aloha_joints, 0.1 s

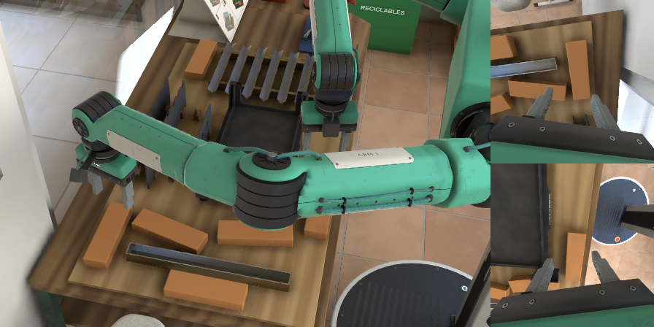R joints 104 4 -99 114 -80 77 -1, 372 94 144, 0 0 -100, -94 -33 0, 67. L joints 102 37 -113 62 -74 81 -80, 748 349 142, 0 -1 -100, 97 -23 0, 66. Torso joints 639. Base. Camera 252 1129 1121, 19 -68 -71, -96 -29 2
[1.787, 0.638, -1.966, 1.090, -1.288, 1.413, -1.403, 0.60, 1.821, 0.070, -1.733, 1.992, -1.400, 1.339, -0.025, 0.60, 0.639, 0.000, 0.000, 0.000]

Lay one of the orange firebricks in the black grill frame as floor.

[1.737, 0.597, -1.968, 0.976, -1.279, 1.392, -1.316, 0.60, 1.804, -0.010, -1.756, 1.928, -1.422, 1.320, 0.131, 0.60, 0.639, 0.000, 0.000, 0.000]
